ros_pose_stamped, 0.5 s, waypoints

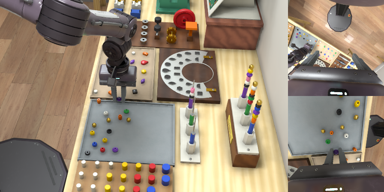R 418 -316 36, 0 0 -100, -88 48 0, 16. L 304 -53 413, 0 0 -100, 0 100 0, 110. Base. Camera 85 -1170 922, 32 65 -69, 90 -43 2
right_pose: {position: {x: 0.4176, y: -0.3159, z: 0.0364}, orientation: {x: -0.511, y: 0.860, z: 0.000, w: 0.002}}
right_gripper: {position: 0.0161}
left_pose: {position: {x: 0.3043, y: -0.0525, z: 0.4131}, orientation: {x: 0.000, y: -1.000, z: -0.002, w: 0.001}}
left_gripper: {position: 0.1100}
base: {forward: 0.0000, left: 0.0000, turn_left: 0.000}

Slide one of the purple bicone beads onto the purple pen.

right_pose: {position: {x: 0.5279, y: -0.3997, z: 0.1569}, orientation: {x: -0.434, y: 0.901, z: -0.002, w: 0.001}}
right_gripper: {position: 0.0121}
left_pose: {position: {x: 0.3043, y: -0.0524, z: 0.4128}, orientation: {x: 0.000, y: -1.000, z: -0.002, w: 0.001}}
base: {forward: -0.0001, left: 0.0000, turn_left: 0.000}
